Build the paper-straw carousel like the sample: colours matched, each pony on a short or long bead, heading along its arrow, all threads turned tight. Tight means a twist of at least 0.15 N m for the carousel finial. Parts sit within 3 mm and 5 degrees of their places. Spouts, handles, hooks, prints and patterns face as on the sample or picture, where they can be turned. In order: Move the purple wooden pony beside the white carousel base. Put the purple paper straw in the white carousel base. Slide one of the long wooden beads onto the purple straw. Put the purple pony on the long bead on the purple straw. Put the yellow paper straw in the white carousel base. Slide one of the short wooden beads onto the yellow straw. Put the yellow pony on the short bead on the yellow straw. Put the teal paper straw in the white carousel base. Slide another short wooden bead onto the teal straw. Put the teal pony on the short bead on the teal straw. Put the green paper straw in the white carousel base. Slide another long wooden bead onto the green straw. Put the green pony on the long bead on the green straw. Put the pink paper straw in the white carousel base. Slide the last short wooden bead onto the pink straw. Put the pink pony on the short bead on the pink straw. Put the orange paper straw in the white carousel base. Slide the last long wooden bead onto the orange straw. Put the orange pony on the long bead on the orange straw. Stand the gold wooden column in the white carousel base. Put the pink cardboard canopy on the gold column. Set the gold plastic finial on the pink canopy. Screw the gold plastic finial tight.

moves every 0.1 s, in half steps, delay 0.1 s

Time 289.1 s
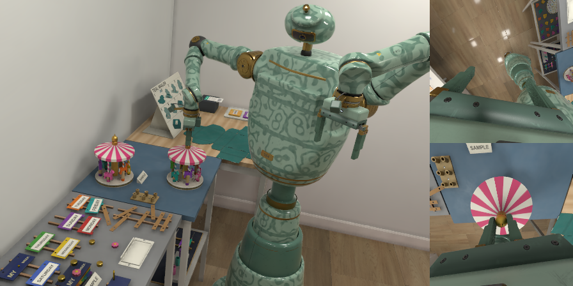C525 R492692654501600501515499599024e493600716 L593614504500600499435500576110e659541530

R500506500500606500500
R500506500500604500500
R500506500500604500500
R500506500500606500500
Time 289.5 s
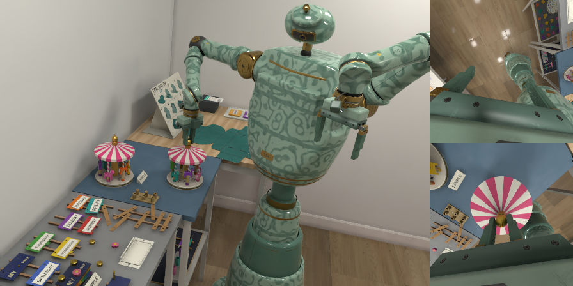C525 R492692654501600501580499560024e493600716 L593614504500600499435500576110e659541530

R500506500500606500500
R500506500500606500500
R500506500500604500500
R500506500500606500500
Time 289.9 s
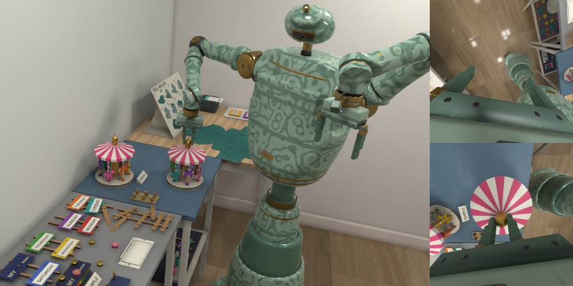C525 R492692654500600501599500488024e493600716 L593614504500600499435500576110e659541530

R500506500500604500500
R500506500500606500500
R500506500500606500500
R500506500500606500500
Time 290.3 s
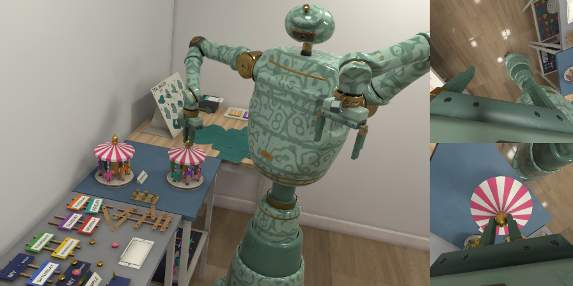C525 R492692654500600501563500423024e493601716 L593614504500600499435500576110e659541530

R500506500500604500500
R500506500500606500500
R500506500499606501500
R500506500499606501500
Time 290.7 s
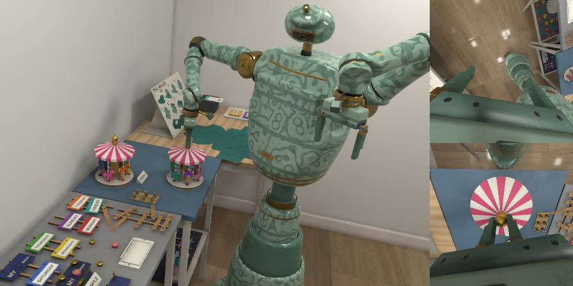C525 R492692654501600501492501400024e493601716 L593614504500600499435500576110e659541530

R500506500500604500500
R500506500499598499500
R500506500499562499500
R500506500500524500500
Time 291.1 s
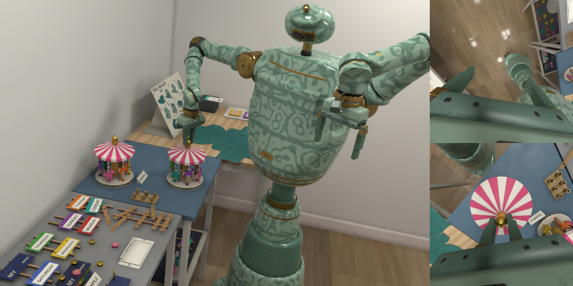C525 R492692654501600501426501433024e493601716 L593614504500600499435500576110e659541530

hold
hold
R500506500500500500510
R500506500500500500509
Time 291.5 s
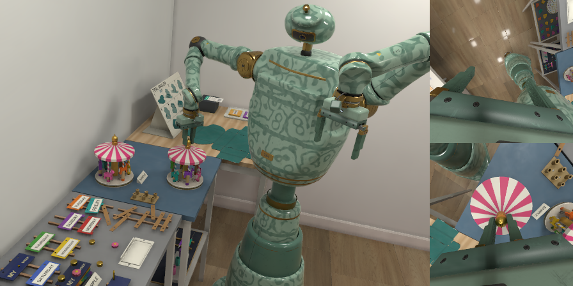C525 R492692654501600501419501441024e493601716 L593614504500600499435500576110e659541530

hold
hold
R501498501500492500500
R501498501500456500500
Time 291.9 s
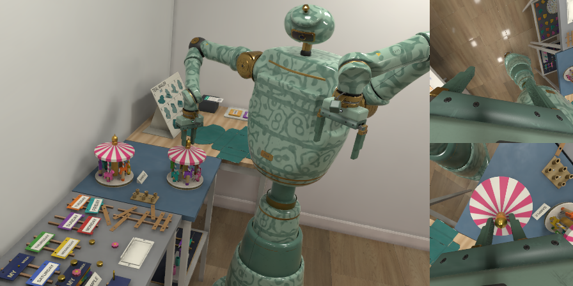C525 R491693654501600501419501441033e493601716 L593614504500600499435500576110e659541530

R500500500500416500500
R500500500500396500500
R500500500500392500500
R500498500500392500500
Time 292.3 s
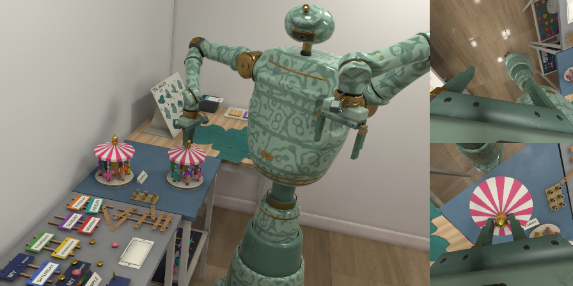C525 R491693654500600501458501409033e493601716 L593614504500600499435500576110e659541530

R500498500500392500500
R501498501500392500500
R501500501500392500500
R500500500500394500500
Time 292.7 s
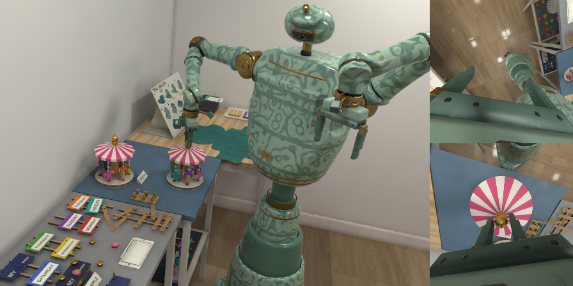C525 R492692654500600501534500406033e493601716 L593614504500600499435500576110e659541530

R500498500500394500500
R500498500500392500500
R500500500500392500500
R500500500500392500500
